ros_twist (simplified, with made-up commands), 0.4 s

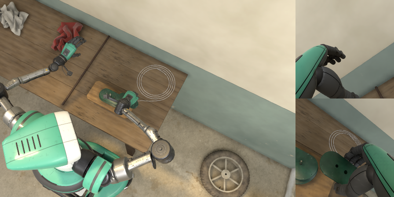R 459 -86 202, 0 7 -100, 100 0 0, 46, tips 15 15 124, 21 78 125, 4 75 125, -13 79 121, -28 78 109. L 613 337 219, 76 -11 -65, -64 9 -76, 89, tips 15 5 124, 21 -99 125, 4 -98 125, -13 -99 122, -28 -99 105. Base. Camera 3 -422 1776, 31 14 -94, 49 -87 3

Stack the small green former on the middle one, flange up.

right_twist: {linear: {x: -0.003, y: 0.039, z: -0.003}, angular: {x: -0.01, y: 0.00, z: 0.01}}
right_gripper: {position: 0.031}
right_thumb: {thumb_x: 0.000, thumb_y: 0.000, thumb_z: 0.000}
right_index: {index_x: 0.000, index_y: 0.000, index_z: 0.000}
right_middle: {middle_x: 0.000, middle_y: 0.000, middle_z: 0.000}
right_ring: {ring_x: 0.000, ring_y: 0.000, ring_z: 0.000}
right_little: {little_x: 0.000, little_y: -0.003, little_z: 0.000}
left_twist: {linear: {x: 0.000, y: 0.000, z: 0.000}, angular: {x: 0.00, y: 0.00, z: 0.00}}
left_gripper: {position: 0.089}
left_thumb: {thumb_x: 0.000, thumb_y: 0.000, thumb_z: 0.000}
left_index: {index_x: 0.000, index_y: 0.000, index_z: 0.000}
left_middle: {middle_x: 0.000, middle_y: 0.000, middle_z: 0.000}
left_ring: {ring_x: 0.000, ring_y: 0.000, ring_z: 0.000}
left_little: {little_x: 0.000, little_y: 0.000, little_z: 0.000}
cmd_vel: {linear: {x: 0.000, y: 0.000}, angular: {z: 0.000}}
